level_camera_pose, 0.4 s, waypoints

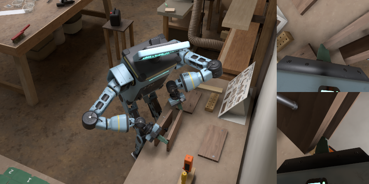R 103 1415 1057, 78 50 -37, 62 -66 42, 0. L 232 1417 1332, 34 93 -15, -91 29 -29, 0. Base. Camera 2312, -3 68 73, 100 5 0
R526854514578550463562434542000 L558854583534593485409529471000 B500500500

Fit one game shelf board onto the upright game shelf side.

R525852512579549464561433543000 L559852586534593484409529471000
